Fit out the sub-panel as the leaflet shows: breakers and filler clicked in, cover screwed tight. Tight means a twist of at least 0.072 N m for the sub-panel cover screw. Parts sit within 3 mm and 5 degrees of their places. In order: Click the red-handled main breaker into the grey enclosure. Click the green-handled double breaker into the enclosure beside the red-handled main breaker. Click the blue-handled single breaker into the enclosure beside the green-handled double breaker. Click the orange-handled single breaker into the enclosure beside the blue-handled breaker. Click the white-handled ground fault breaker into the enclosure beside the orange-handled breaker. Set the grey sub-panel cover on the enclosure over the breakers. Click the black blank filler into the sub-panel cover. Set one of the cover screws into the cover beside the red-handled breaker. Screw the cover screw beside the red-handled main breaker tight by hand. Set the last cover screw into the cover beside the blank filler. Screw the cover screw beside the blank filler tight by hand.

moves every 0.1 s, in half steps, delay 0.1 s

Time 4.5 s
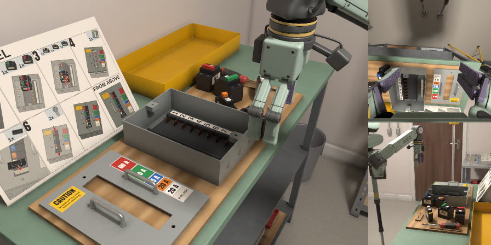C534 R540580367500600500449500414120e616562391

hold
B502498500
B507493500
B513485500
B520478500
B526471500
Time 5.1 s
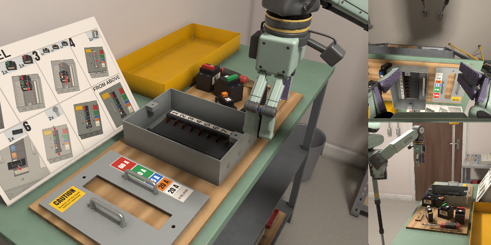C534 R539580372500600500449500414120e615562395

B530466500
B533462500
B536460500
B537459500
B536460500
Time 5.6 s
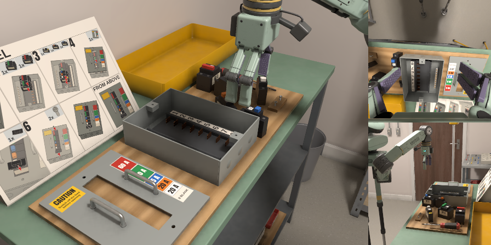C534 R534580398500600500449500414120e610562418

B534462499
B531465499
B526470500
B521476500
B515484500
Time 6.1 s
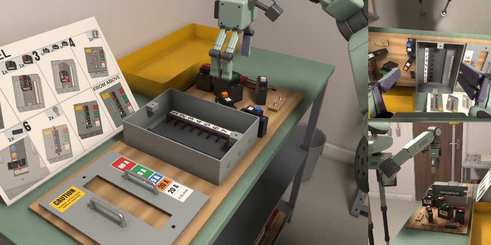C534 R529580422500600500449500414120e605562444

B509491500
hold
hold
hold
hold
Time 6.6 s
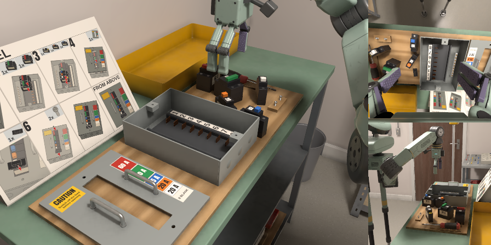C534 R528580426500600500449500414120e604562450

hold
R500506517500500500460
R497514537500502500460e511508503
R495526571500502500460e527498496
R492536599500502500460e525506500
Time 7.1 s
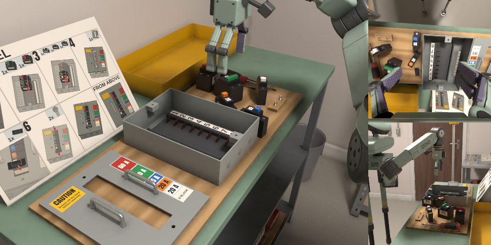C534 R528582431500600500449500414112e605563450

R493542616500504500460e513526510
R491546626500504500460e502536516
R490546625501504501465e497526511
R491544623501504501500e497506503
R493544622503504500500e487506504
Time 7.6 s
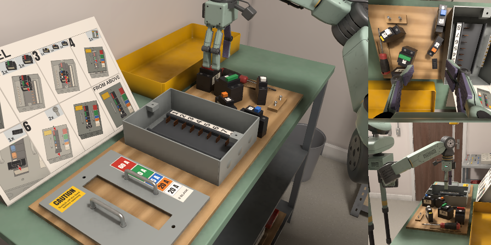C534 R525594463500600499446499416068e607568452

R493544622503504500500e476518510
R491546620
R491542612501502501500
R492532588
R495520554504502501500
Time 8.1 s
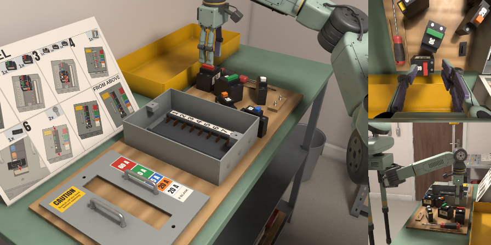C534 R523605493500600498444499417056e600573455

R497508525
hold
R497500500
hold
hold
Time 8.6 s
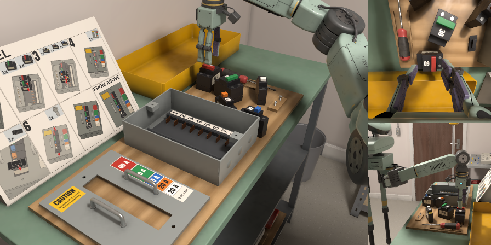C534 R523607498500600500443500418056e597574455

hold
R499516499
R497532500
R497540500500498500500
R500538500
R500530500
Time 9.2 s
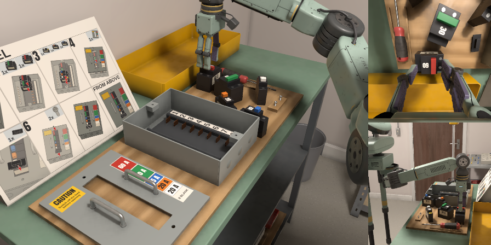C534 R522612498500600500444500417056e598577456

R500518500
hold
hold
hold
R500500500500500500460
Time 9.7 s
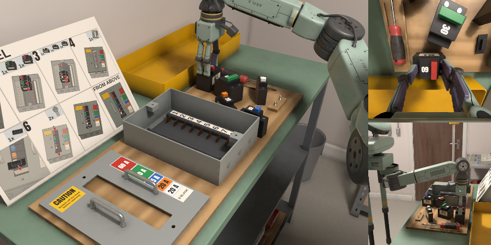C534 R522616498500600500444500417056e599579457

R500500500500500500460
R500500500500500500460
R500500500500500500460
R500500500500500500460
R500500500500500500490
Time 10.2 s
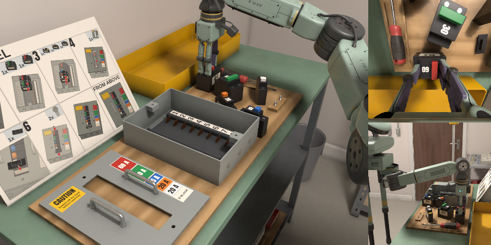C534 R522616498500600500444500417042e599579457

R500500500500500500490
R500500500500500500490
hold
hold
hold
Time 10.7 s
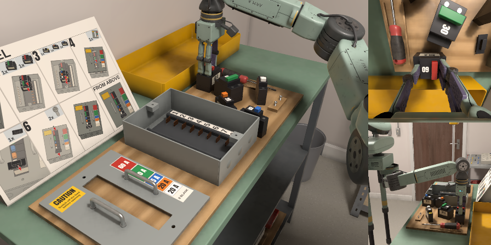C534 R522616498500600500444500417041e599579457

hold
R500484500
R500464500
R497434497
R494410489
R483414466
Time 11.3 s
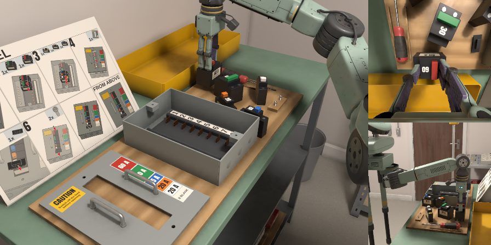C534 R522609498500600500444500417041e598576456

R471432441
R460464421
R452484406
R451496401
R450498397
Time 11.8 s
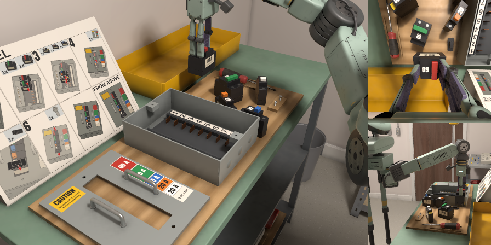C534 R514595482500600501444501417041e593568453

R448500396
R448500399
R450498400
R450498400e459482488
R450498403
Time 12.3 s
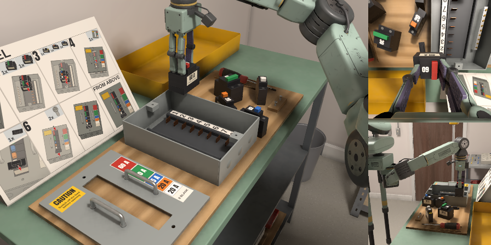C534 R501595455500600501444501417041e585565451

R455498411
R467500434
R478500456
R490498479
hold
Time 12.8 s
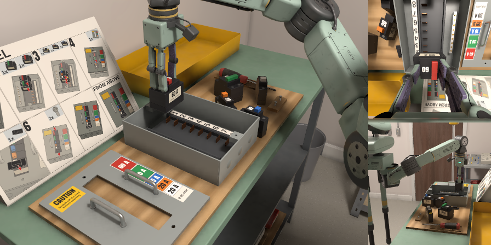C534 R491595434500600501444501417041e576562448

hold
hold
hold
hold
hold
R501516501
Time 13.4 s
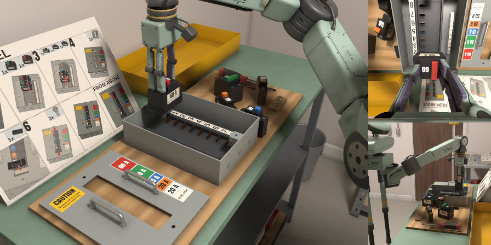C534 R490595433500600500444500417041e575562448

R501532501
R501536501
R500528500
R501532499
R500538500
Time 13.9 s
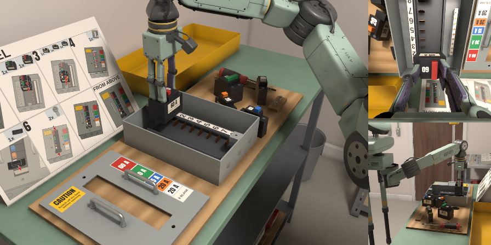C534 R491603434500600500444500417041e576565450

R500534500
R500524500
R500520500
R500522500
R500522500
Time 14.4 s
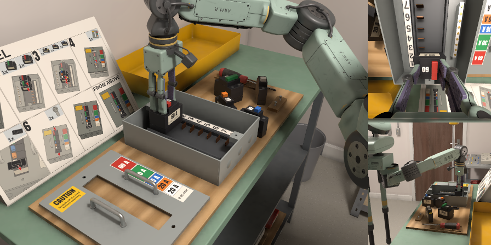C534 R491611434500600500444500417041e577569452

R500520500
R500524500
R500530500499500499500
R500530500
hold
hold
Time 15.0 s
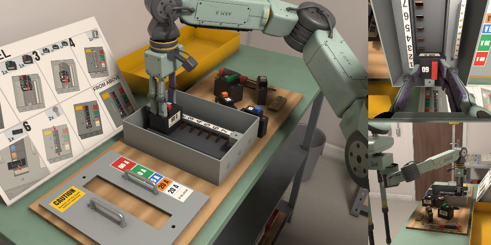C534 R491612434499600501444500417041e577571452

R500514500
R500502500499500499510e503492497
R500500500499500499509
hold
hold
hold
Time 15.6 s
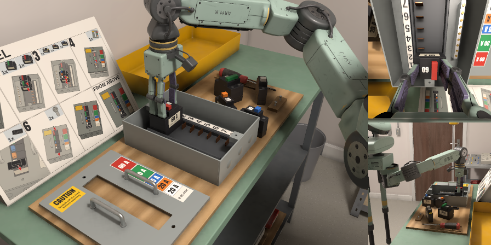C534 R491612433500600500444500417050e577570452

hold
R500486500
R500472500500500500506
R500460500
R501460501500502500500
R509474508500510500500
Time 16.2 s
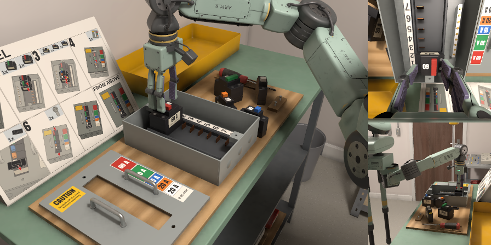C534 R491607434500600500444500417057e577567451

R520490520500524500500
R539498538500546500500
R553500552500564500500
R563500562500574500500
R564500566500578500500
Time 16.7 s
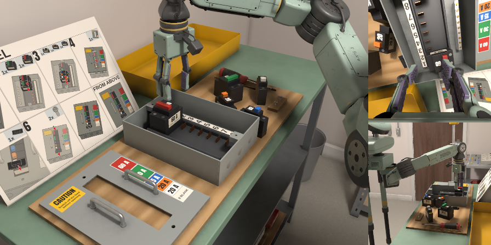C534 R498604441500600500421500439057e585564451

R564500566500580500500
R568500567499584499500e564502498
R567500566499582499500e559508499
R566502564500580500500
R567500566501580499500
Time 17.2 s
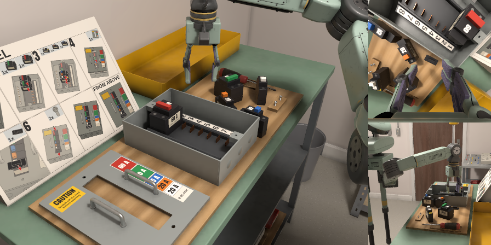C534 R515604459500600499400500508057e603563451

R567500566501580499500e549504492
R563504562500576500500e542518500
R561510560500574500500
R547514546500556500500
R530516529500536500500
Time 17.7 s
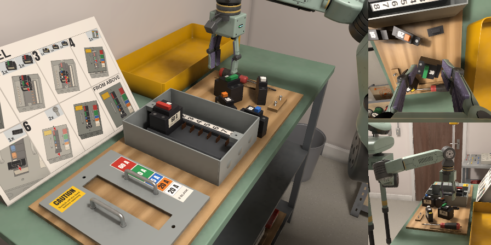C534 R532605475499600500430500571056e616565449

R513512513501516499500
hold
R499500499500500500500
hold
hold
